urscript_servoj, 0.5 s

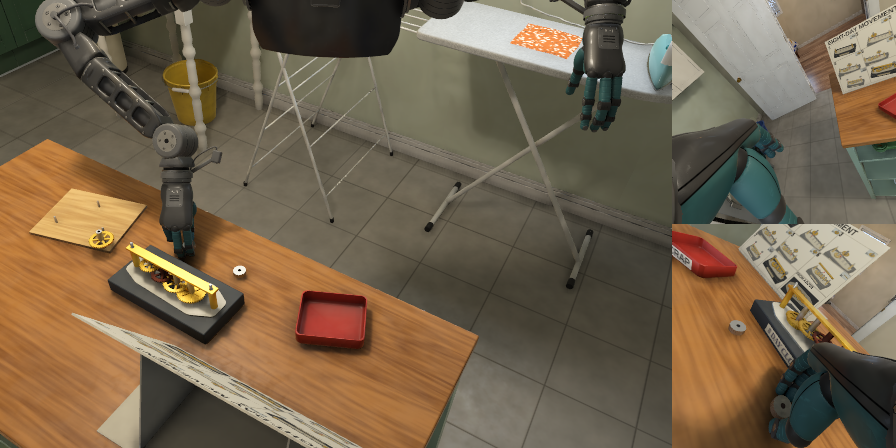R joints 37 74 -78 125 -163 51 -106, 415 -274 15, -1 1 -100, 100 5 -1, 29, tips 15 25 124, 23 69 125, 6 69 125, -11 42 57. L joints 55 121 -44 127 103 -55 16, 381 467 377, 0 0 -100, -100 0 0, 96, tips 15 12 123, 21 -106 124, 4 -106 125, -13 -107 122. Torso joints 495. Base. Camera 1291 45 906, -73 0 -68, -3 100 3
servoj([0.6537, 1.2855, -1.3553, 2.1881, -2.8529, 0.8898, -1.8424]) # right
rq_move(179) # right
set_thumb([0.015, 0.025, 0.124]) # right
set_index([0.023, 0.069, 0.125]) # right
set_middle([0.006, 0.069, 0.125]) # right
set_ring([-0.011, 0.042, 0.057]) # right
servoj([0.9656, 2.1177, -0.7663, 2.2252, 1.7995, -0.9679, 0.2879]) # left
rq_move(0) # left
set_thumb([0.015, 0.012, 0.123]) # left
set_index([0.021, -0.106, 0.124]) # left
set_middle([0.004, -0.106, 0.125]) # left
set_ring([-0.013, -0.107, 0.122]) # left
set_torso([0.495])
set_base([0.000, 0.000, 0.0000])

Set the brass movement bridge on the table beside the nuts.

servoj([0.6928, 1.3306, -1.3292, 2.2550, -2.7754, 0.9256, -1.8784]) # right
rq_move(164) # right
set_thumb([0.015, 0.023, 0.124]) # right
set_index([0.023, 0.072, 0.125]) # right
set_middle([0.006, 0.071, 0.125]) # right
set_ring([-0.010, 0.040, 0.066]) # right
set_base([0.000, 0.000, -0.0001])
